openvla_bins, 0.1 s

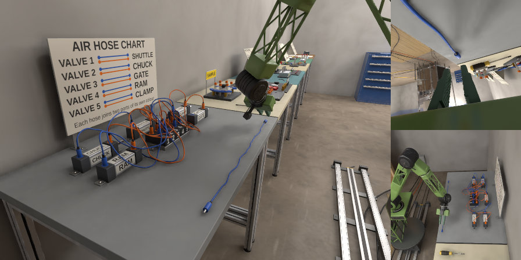R 310 -71 1032, 45 38 81, -80 -23 56, 23. Base. Camera 371, 1 -93 -37

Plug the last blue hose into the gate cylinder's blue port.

128 129 129 129 128 127 55 128 128 128
